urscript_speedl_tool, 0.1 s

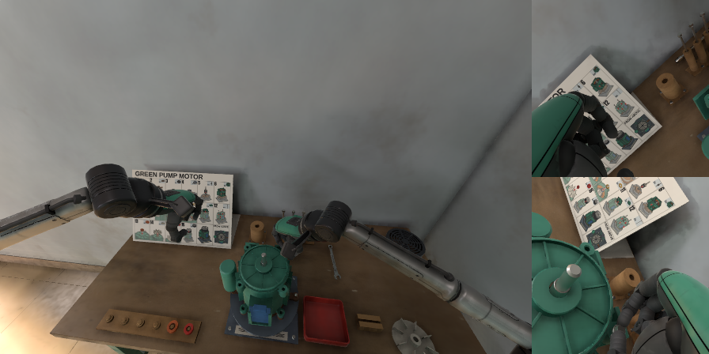R 54 480 337, 0 100 0, -62 0 78, 0, tips 19 36 107, 18 56 108, 7 45 71, -10 41 63, -21 40 57. L -186 374 325, 1 100 1, -26 1 -97, 21, tips 17 -22 106, 17 -72 107, 7 -43 74, -10 -40 66, -21 -39 60. Base. Camera 692, 0 57 82, 100 0 0

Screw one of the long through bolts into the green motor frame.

speedl(in_tool([0.000, 0.000, 0.000, 0.00, 0.00, 0.00]), a=5) # right
rq_move(243) # right
set_thumb([0.007, -0.021, 0.000]) # right
set_index([-0.009, 0.019, 0.000]) # right
set_middle([0.000, 0.000, 0.000]) # right
set_ring([0.000, 0.000, 0.000]) # right
set_little([0.000, 0.000, 0.000]) # right
speedl(in_tool([0.000, 0.000, 0.000, 0.00, 0.00, 0.00]), a=5) # left
rq_move(198) # left
set_thumb([0.000, 0.000, 0.000]) # left
set_index([0.000, 0.000, 0.000]) # left
set_middle([0.000, 0.000, 0.000]) # left
set_ring([0.000, 0.000, 0.000]) # left
set_little([0.000, 0.000, 0.000]) # left
set_base([0.000, 0.000, 0.00])
